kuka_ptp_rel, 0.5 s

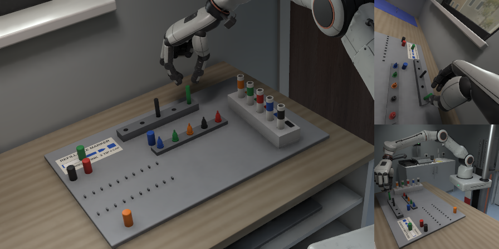R joints -7 47 60 -120 -67 121, 790 224 120, 3 5 -100, 41 91 6, 21, tips 21 45 177, 34 87 178, 9 88 178, -14 57 94, -31 55 84. Torso joints 510. Base. Camera -476 557 858, 80 -20 -56, -30 -95 -9

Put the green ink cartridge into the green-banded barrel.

PTP_REL {A1 0.36, A2 0.78, A3 2.05, A4 1.45, A5 2.63, A6 -3.50}
GRIP(16.8)
SET_thumb({thumb_x 0.0, thumb_y 4.1, thumb_z 0.0})
SET_index({index_x 0.0, index_y -1.9, index_z 0.0})
SET_middle({middle_x 0.0, middle_y -3.3, middle_z 0.0})
